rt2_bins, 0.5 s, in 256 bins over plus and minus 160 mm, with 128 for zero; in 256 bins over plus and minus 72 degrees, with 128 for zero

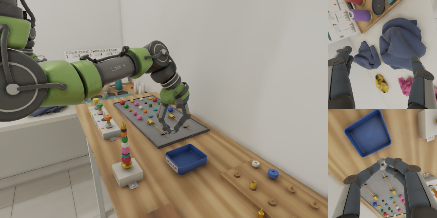R 381 -337 101, -1 3 -100, -59 81 3, 10, tips 0 -14 144, 12 14 147, -12 14 146. L 520 467 149, 49 27 -83, -80 -25 -55, 126, tips 0 75 145, 12 -74 147, -12 -74 147. Base. Camera -157 -542 419, 84 37 -40, 41 -91 1

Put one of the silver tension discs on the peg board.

0 112 38 123 128 128 115 255 128 128 128 128 128 128 128 128 128 128 128 128 128 128 128 0 128 128 128 128 128 128 128 128 128 128 128 128
